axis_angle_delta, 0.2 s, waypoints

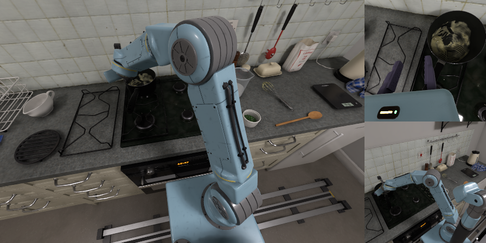R 624 334 218, 70 31 -65, 43 -90 3, 49. Base. Camera 13 170 597, 60 -11 -79, -19 -98 0

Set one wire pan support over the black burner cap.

position: -1.4 7.6 -1.9; rotation: 0.12 -0.34 0.93 27.1; gripper: 2.8
base: 0.0 0.0 0.0
